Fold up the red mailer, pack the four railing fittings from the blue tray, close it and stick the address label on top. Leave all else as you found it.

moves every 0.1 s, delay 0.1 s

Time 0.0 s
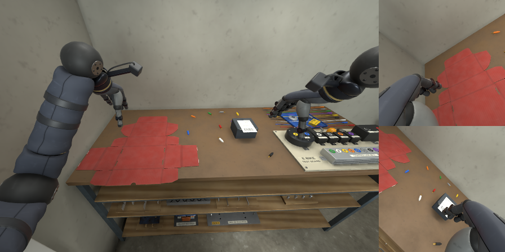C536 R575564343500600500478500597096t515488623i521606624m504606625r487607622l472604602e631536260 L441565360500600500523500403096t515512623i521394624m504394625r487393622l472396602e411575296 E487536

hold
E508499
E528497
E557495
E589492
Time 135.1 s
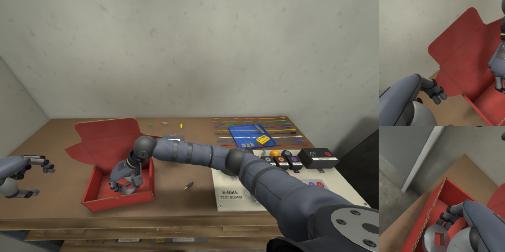C540 R440638321500600500401500486049t515511624i524576626m506575625r490543555l478542551e541601323 L395593305502597526494526404044t515483624i523424625m506423626r490460567l478461559e370589201 E478540

R500524500
R500521500
R500513500
hold
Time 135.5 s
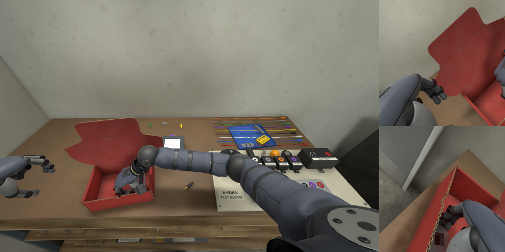C540 R439647322500600500401500486049t515511624i524575626m505575625r490543555l478542551e542604321 L395593305502597526494526404044t515483624i523424625m506423626r490460567l478461559e370589202 E478540

R501501500
hold
Rt501515499i500493499m500494499
Rt500505500i500498500m500498500
Rt500499500i500501500m500501500
Rt500498500i500502500m500502500
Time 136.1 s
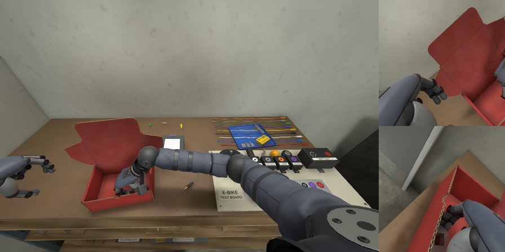C539 R439647322500600500401500486051t515510625i524576626m506576626r490543555l478542551e542605321 L395593305502597526494526404044t515483624i523424625m506423626r490460567l478461559e370589202 E478540

Rt500497500i500504500m500504500
Rt500497500i500505500m500505500
Ri500508500m500508500r500498504l501498503
Rt500501500i500508500m501508500l500499503
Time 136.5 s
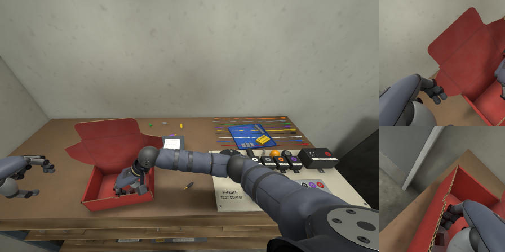C539 R440647322500600500401500486059t515506625i524580626m506580625r490543556l478542552e542605321 L395593305502597526494526404044t515483624i523424625m506423626r490460567l478461559e370589202 E478540

R500497500t500503500i500507500r500498507l500499504
R500481500m501504500r500500504l500499502
R499463500t500504500i500497500m500497500r500499506l501498505
R499453500t500505500i500489500m500490500
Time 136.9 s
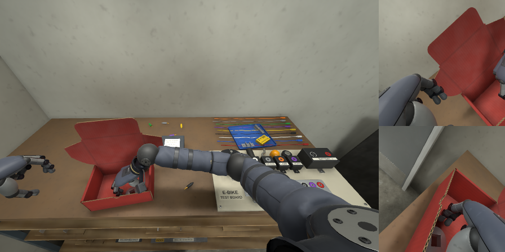C540 R440639321500600500401500486061t515509625i524586626m506586625r490541563l478540556e542602323 L395593305502597526494526404044t515483624i523424625m506423626r490460567l478461559e370589201 E478540

R502452500i500489500m500490500
R513460502t500504500i500495500m500495500
R526471506t500503500i500498500m500497500
R539482508t500504500i500499500
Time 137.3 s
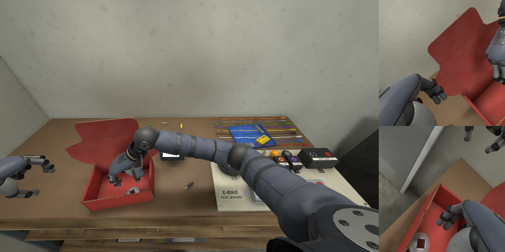C539 R445622323500600500401500487047t515514625i524577626m506577625r490540566l478539559e545595327 L395593305502597526494526404044t515483624i523424625m506423626r490460567l478461559e371589202 E478540

R549489510t500504500m500499500
R554493511t500504499i500497499m500498499
R554493511t500501500i500499500m500501500
R553494510m500501500
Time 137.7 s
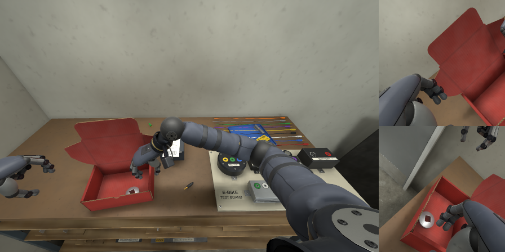C540 R467618327500600500401500487040t516519624i524574625m506575625r490540566l478539559e566593327 L395593305502597526494526404044t515483624i523424625m506423626r490460567l478461559e370589201 E478540

R553494511500501500500i500501500e552486490
R552494514
R551494518
R549494522
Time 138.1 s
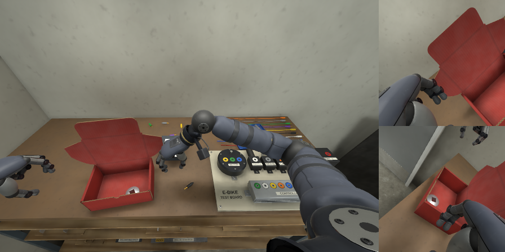C540 R490615333499600501401499488042t515518625i524575625m506576625r490540566l478539559e588587321 L395593305502597526494526404044t515483624i523424625m506423626r490460567l478461559e370589202 E478540

R547495527
R546495529
R547495530
R547495530500501499500
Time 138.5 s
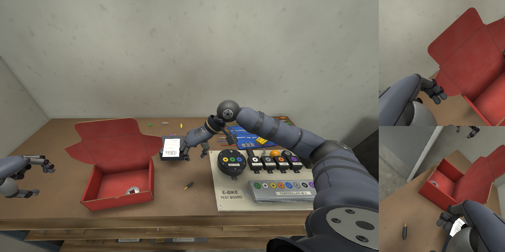C540 R510613345499600500401499487042t515518625i524575625m506576625r490540566l478539559e602580314 L395593305502597526494526404044t515483624i523424625m506423626r490460567l478461559e370589201 E478540

R546496529
R546498529
R546499529
R547500529
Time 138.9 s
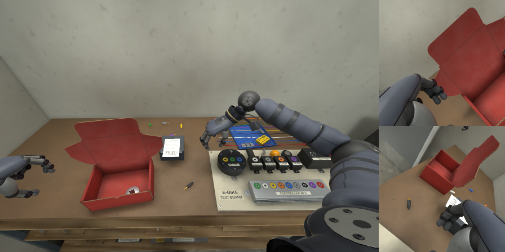C540 R530612357500600500401500488042t515518625i524575625m506576625r490540566l478539559e609575308 L395593305502597526494526404044t515483624i523424625m506423626r490460567l478461559e370589202 E478540

R547500530
R546501530
R546503529e500495502
R546505529500501500500e498496504
